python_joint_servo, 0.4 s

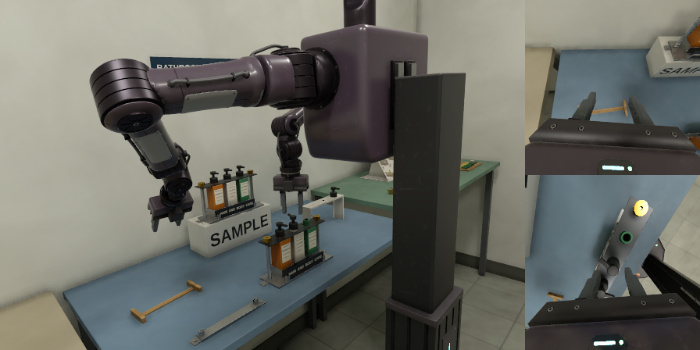R joints 91 24 -117 113 -65 -9 57, 359 -70 210, 0 0 -100, -87 -49 0, 44. L joints 85 80 -119 117 -19 -27 -81, 505 314 245, 64 -9 -77, -14 -99 0, 60. Torso joints 919. Base. Camera -396 737 589, 72 -65 -22, -68 -73 -7
right.servo_j([1.597, 0.413, -2.047, 1.972, -1.129, -0.157, 1.002])
right.gripper.move(0.044)
left.servo_j([1.491, 1.402, -2.070, 2.038, -0.331, -0.477, -1.414])
left.gripper.move(0.060)
torso.move(0.919)
base.move(0.000, 0.000, 0.000)

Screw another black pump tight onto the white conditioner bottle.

right.servo_j([1.703, 0.354, -2.178, 1.985, -1.002, -0.100, 0.148])
left.servo_j([1.486, 1.398, -2.073, 2.034, -0.323, -0.478, -1.416])
torso.move(0.921)
